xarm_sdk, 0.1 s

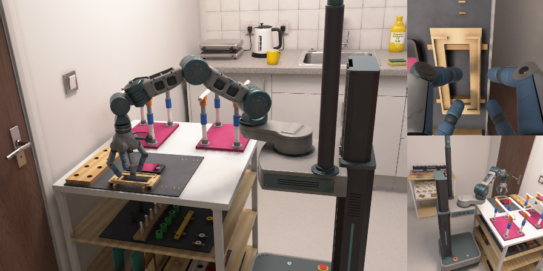R 642 209 879, 0 0 -100, 70 71 0, 58, tips 0 -39 157, 39 0 157, 0 39 157, -38 0 157. Base. Camera -64 1465 1578, 28 -88 -38, -96 -29 -6
arm.set_servo_cartesian([642.5, 208.6, 879.4, -179.9, 0.2, 135.3])
arm.set_gripper_position(309)
arm.move_thumb(0.0, -38.6, 157.4)
arm.move_index(38.6, 0.0, 157.3)
arm.move_middle(0.0, 38.6, 157.3)
arm.move_ring(-38.4, 0.0, 157.3)
base.move(0.0, 0.0, 0.0)

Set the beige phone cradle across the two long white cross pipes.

arm.set_servo_cartesian([642.3, 208.6, 848.9, -179.9, 0.2, 135.3])
arm.set_gripper_position(268)
arm.move_thumb(0.0, -31.6, 157.4)
arm.move_index(31.6, 0.0, 157.3)
arm.move_middle(0.0, 31.6, 157.3)
arm.move_ring(-31.4, 0.0, 157.3)
